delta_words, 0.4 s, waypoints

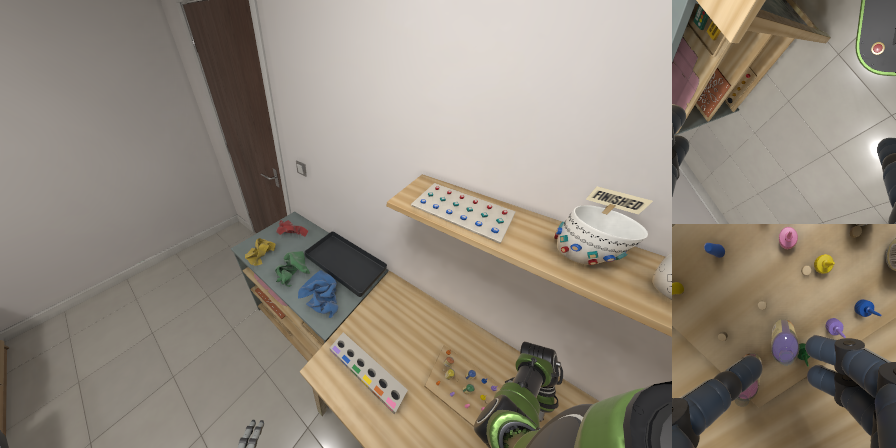R 627 971 196, -2 100 4, -30 -5 95, 30, tips 0 -24 145, 12 23 147, -12 23 147. L -217 833 43, 3 88 48, -5 48 -88, 126, tips 0 75 145, 12 -74 147, -12 -74 147. Base. Camera 1845, 0 65 76, 100 0 0

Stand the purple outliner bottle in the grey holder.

R down 32 close 1t500499500i500500499m500500499 L right 0 tipaway 0 B500500501
